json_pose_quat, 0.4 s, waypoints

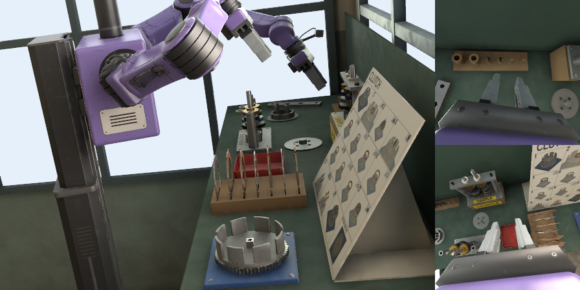R 403 -214 1125, 52 -14 -84, -26 -96 0, 34. L 664 149 942, 47 -23 -85, -42 -91 1, 34. Base. Camera 84 -1526 1341, 13 94 -30, 98 -17 -13
{"right": {"position": [0.403, -0.214, 1.125], "rotation": [0.036, 0.952, -0.127, 0.276], "gripper": 0.034}, "left": {"position": [0.664, 0.149, 0.942], "rotation": [0.061, 0.940, -0.208, 0.265], "gripper": 0.034}, "base": [0.000, 0.000, 0.000]}

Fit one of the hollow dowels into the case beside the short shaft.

{"right": {"rotation": [0.035, 0.952, -0.128, 0.276]}, "left": {"position": [0.757, 0.173, 0.890], "rotation": [0.036, 0.953, -0.125, 0.274]}}
